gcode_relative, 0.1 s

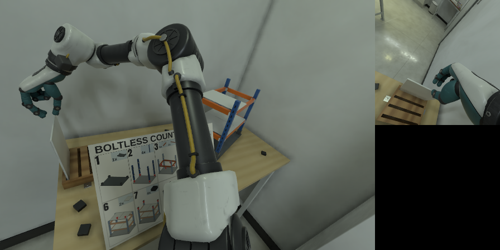R 575 -401 265, -4 -4 -100, 76 65 -5, 14, tips 14 32 124, 23 61 125, 6 62 125, -10 40 66, -22 39 59. Base. Head -76 29. Camera 114 -93 555, 10 -85 -52, -95 -23 20

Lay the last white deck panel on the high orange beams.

G91 G1 X-0.1 Y-0.1 Z-7.7 A0.5 B-0.1 C0.2 S14.1
